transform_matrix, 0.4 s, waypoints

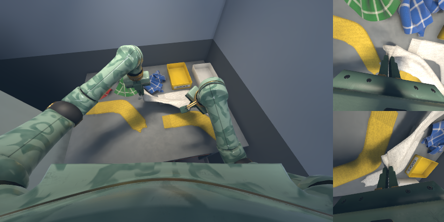R 424 -129 925, 40 6 -92, 65 69 32, 4. L 498 133 925, 4 2 -100, 18 -98 -1, 5. Base. Head 0 60. Camera 124 0 1383, 50 0 -87, 0 -100 0
right matrix: -0.649 0.650 0.396 0.424 0.724 0.687 0.058 -0.129 -0.234 0.324 -0.917 0.925; gripper: 0.004
left matrix: 0.983 0.180 0.044 0.498 0.180 -0.984 0.016 0.133 0.046 -0.008 -0.999 0.925; gripper: 0.005
base: 0.000 0.000 0.000
head: -0.001 1.049

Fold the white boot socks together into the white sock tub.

right matrix: -0.655 0.661 0.366 0.445 0.723 0.689 0.051 -0.189 -0.219 0.298 -0.929 0.929; gripper: 0.007
left matrix: 0.975 0.181 0.130 0.525 0.179 -0.983 0.027 0.075 0.132 -0.004 -0.991 0.930; gripper: 0.007
